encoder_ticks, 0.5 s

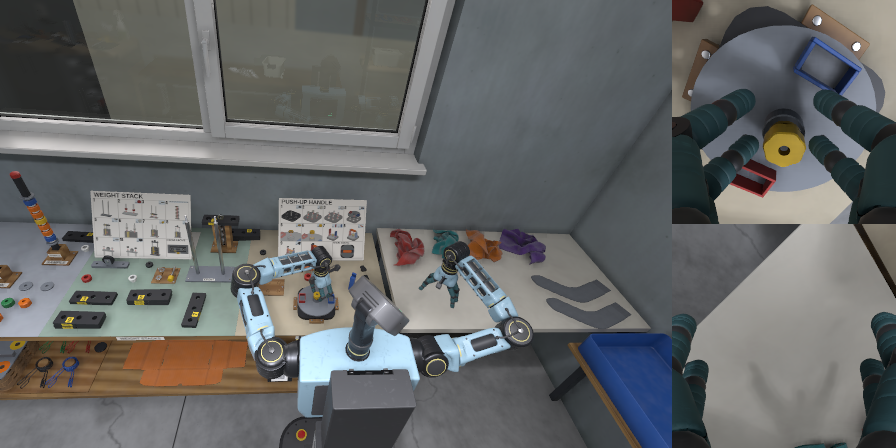R joints -21 99 43 113 -73 106 161, 378 -382 207, -1 0 -100, 65 76 -1, 112, tips 19 -66 131, 19 66 131, -19 66 131, -19 -66 131. L joints 99 28 -101 94 -82 78 -86, 487 64 68, 3 -7 -100, -87 -48 0, 38, tips 19 27 131, 19 -27 131, -19 -27 131, -19 27 131. Torso joints 538. Base. Camera -457 186 1236, 76 -12 -64, -7 -99 10
1805,3178,2537,3333,1215,3255,3875,112,19,-66,131,19,66,131,-19,66,131,-19,-66,131,3178,2368,899,3118,1111,2940,1065,38,19,27,131,19,-27,131,-19,-27,131,-19,27,131,538,0,0,2048

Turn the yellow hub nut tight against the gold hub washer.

1805,3177,2537,3333,1215,3255,3875,112,19,-66,131,19,66,131,-19,66,131,-19,-66,131,3215,2363,854,3121,1090,2950,1917,38,19,28,131,19,-28,131,-19,-27,131,-19,27,131,538,0,0,2048
